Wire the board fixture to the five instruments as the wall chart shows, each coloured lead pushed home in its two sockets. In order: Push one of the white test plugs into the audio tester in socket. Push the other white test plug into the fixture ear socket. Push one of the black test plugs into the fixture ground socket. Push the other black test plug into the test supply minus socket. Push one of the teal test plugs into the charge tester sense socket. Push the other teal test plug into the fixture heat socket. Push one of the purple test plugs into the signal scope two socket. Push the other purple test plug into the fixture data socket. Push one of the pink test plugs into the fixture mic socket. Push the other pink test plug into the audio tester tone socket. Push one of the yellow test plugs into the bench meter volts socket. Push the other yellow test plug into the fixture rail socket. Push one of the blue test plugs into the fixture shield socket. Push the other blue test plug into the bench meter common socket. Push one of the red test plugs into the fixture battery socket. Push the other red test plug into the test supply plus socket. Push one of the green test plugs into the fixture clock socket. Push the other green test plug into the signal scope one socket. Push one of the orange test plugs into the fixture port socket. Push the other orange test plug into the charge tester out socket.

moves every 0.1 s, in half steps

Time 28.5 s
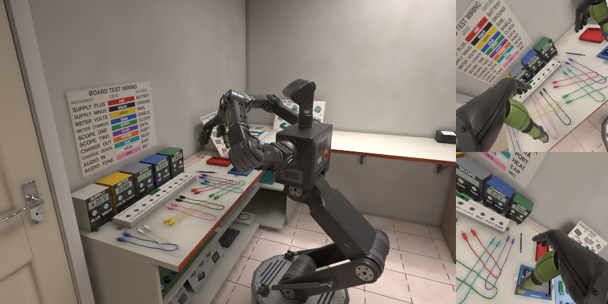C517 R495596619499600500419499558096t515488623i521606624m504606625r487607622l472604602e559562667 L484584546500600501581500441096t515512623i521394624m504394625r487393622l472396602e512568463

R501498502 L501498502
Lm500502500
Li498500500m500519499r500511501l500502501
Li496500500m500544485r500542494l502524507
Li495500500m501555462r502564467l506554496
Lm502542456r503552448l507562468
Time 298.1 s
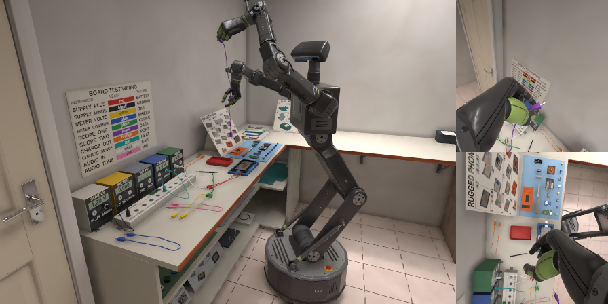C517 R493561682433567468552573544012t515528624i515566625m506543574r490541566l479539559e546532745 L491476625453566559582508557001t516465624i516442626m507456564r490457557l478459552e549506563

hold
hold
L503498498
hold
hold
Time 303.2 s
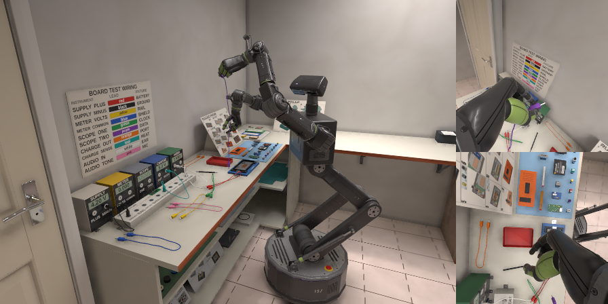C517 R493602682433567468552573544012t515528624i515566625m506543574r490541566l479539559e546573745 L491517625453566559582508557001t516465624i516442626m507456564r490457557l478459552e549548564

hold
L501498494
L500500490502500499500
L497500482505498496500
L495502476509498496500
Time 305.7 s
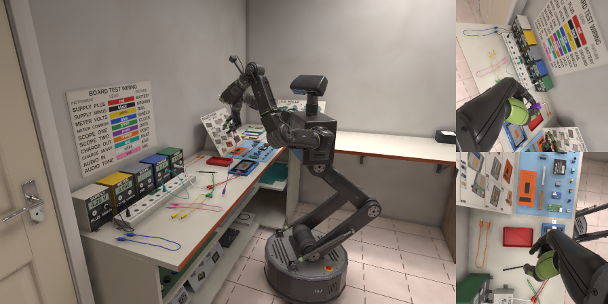C517 R493603682433567468552573544012t515528624i515566625m506543574r490541566l479539559e546573745 L494543598469537588563439548001t516464624i516442626m507455564r490457557l478459552e551574536

L563526553507508492500t501485495i502515494
L566524553507506492500t502484494i503517493
L566526553505506494500
L563528553505506494500i503516494m500500499
L560532548507506492500
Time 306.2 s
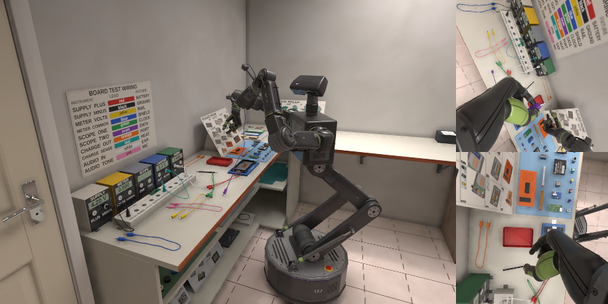C517 R493603682433567468552573544012t515528624i515566625m506543574r490541566l479539559e546573745 L511551612476533591561432541000t516464624i516443625m507455563r490457556l478459551e552577533

L558536545507508492500
L553544538507508492500
L546550533507506492500
L540554528507506492500t502487496i502514495
L534560522507506492500t502485495i502516494
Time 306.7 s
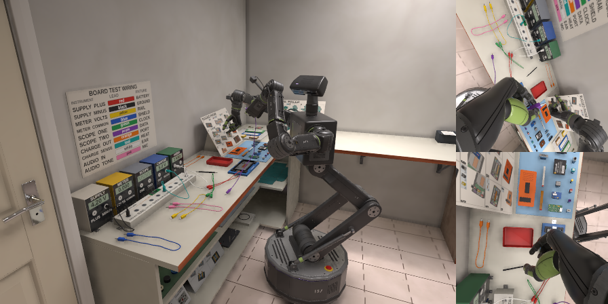C517 R493603682433567468552573544012t515528624i515566625m506543574r490541566l479539559e546573745 L525564623483528595558426532000t516464624i516442626m507455562r490457556l478459551e552585532

L526566515507506492500t502484495
L519568509505506494500t501486495i502515494
L514570502506506495500t501487496i502513495
L509570498506506495500t502486495i503515495
L504566495504504495500t501487496i502513496
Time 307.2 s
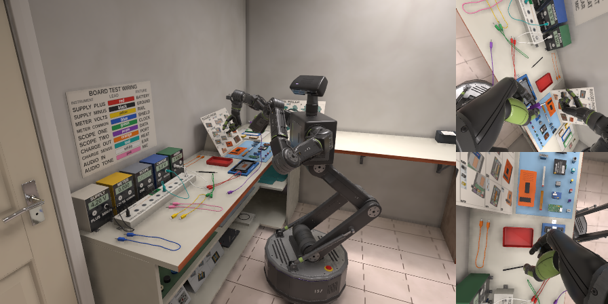C517 R493603682433567468552573544012t515528624i515566625m506543574r490541566l479539559e546573745 L530583625490522597556420524000t516464624i516442626m507455562r490457556l478459551e557600526

L501562492504504495500t502486495i503515495
L497556490t502487496i502514495
L495550489503502498500t501493498i501509497r500499499
L495542489i500508497
L495534489500502497500m500500501r500500501
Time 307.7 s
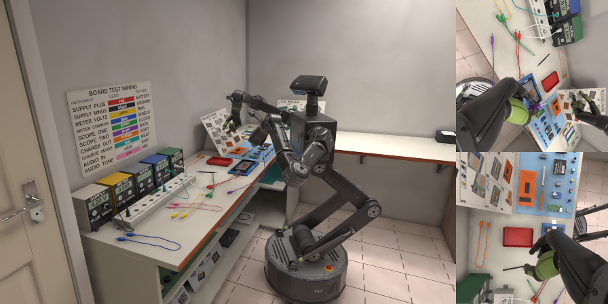C517 R493603682433567468552573544012t515528624i515566625m506543574r490541566l479539559e546573745 L529598622493519598554418520001t516464624i516442626m507455562r490457556l478459551e566611521

L496528491l500500501
L495522494
L496514495
L499508496
hold
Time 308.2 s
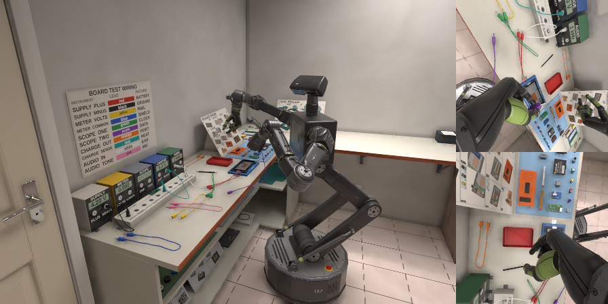C517 R493603682433567468552573544012t515528624i515566625m506543574r490541566l479539559e546573745 L527604620494519598553417519001t516464624i516442626m507455563r490457557l478459552e570614519

hold
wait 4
L501498502
hold
hold
hold
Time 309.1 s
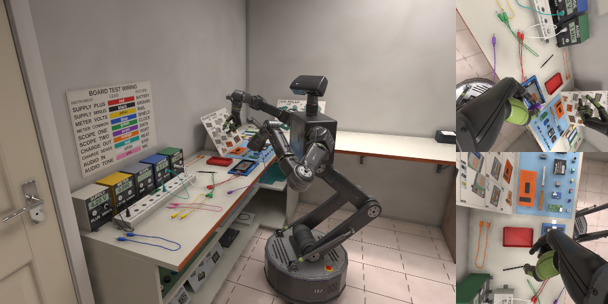C517 R493603682433567468552573544012t515528624i515566625m506543574r490541566l479539559e546573745 L527604620494519598553417519001t516464624i516442626m507455563r490457557l478459552e570614519

R502500493494506495500t500503500i500499500
R504502482487512489500t501509498i501493498m500500499r500500499l500500499 L503498498502502499500
R505508452479518485500t500503499i500498499m500500501r500499500l500500501 L505500489
R506516424474524482500t501509497i501492498m500500498r500500498l500500499 L507500480
R506524406473526480500t500495501i499503501m500500501r500500501l500500501 L508500477500502500500
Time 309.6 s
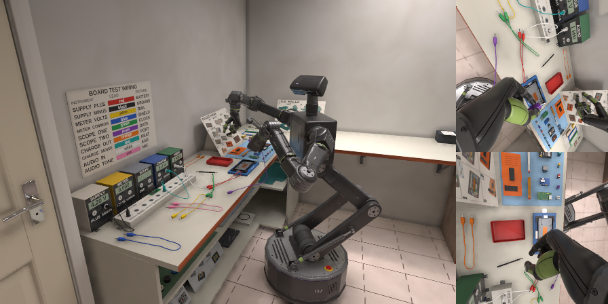C517 R494605672436570467565572526004t515534623i516562624m506543574r490540565l479539559e541574740 L528604618495519598552417518001t516464624i516442626m507455563r490457557l478459552e573614517

R507524401473526480500i499503502e463510450 L509500479
R505524405473526480500r500500501e467512452 L509500481500502497500
R504524410471526481500e472520458 L507498485
R502522414471528481500e474522457 L504498492
R500520416471528481500e477526462 L503498498
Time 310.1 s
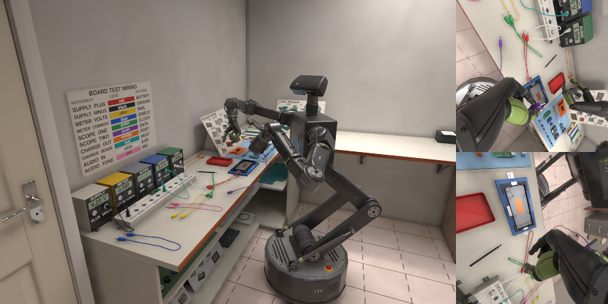C517 R494612648441572465579562494010t515529624i515565626m506543574r490540566l478539560e532579727 L529604613497518598551416518001t516464624i516442626m507455563r490457557l478459552e578613514

R501518410471528481500e477522455
R501518403471526481500 L501498502
R498518400473526483500
R498518400473526483500
R500518398473526483500e484526445
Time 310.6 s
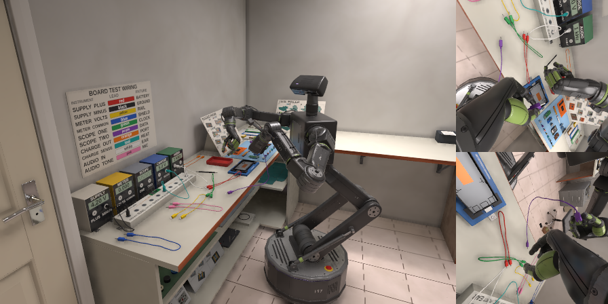C517 R494618619445573461581538456010t515529624i515565626m506543574r490540566l478539560e526586713 L529604613497518598551416518001t516464624i516442626m507455563r490457557l478459552e578613514

R500518398473528483500e488526447
R499520404473528483500e490532445
R498524410473528483500e493532450
R499528417471530484500
R500530426471528484500
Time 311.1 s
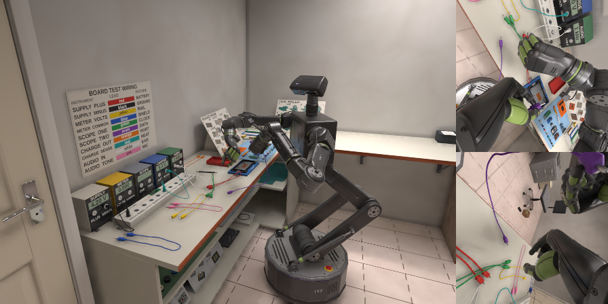C517 R493625592446572457570510429010t515529624i515565626m506543574r490540566l478539560e524594698 L529604613497518598551416518001t516464624i516442626m507455563r490457557l478459552e578613514

R500536433474526485500
R499540444478522487500
R500540463485512493500
R500532483 Lt500493498m500501501l501500500
R502518496
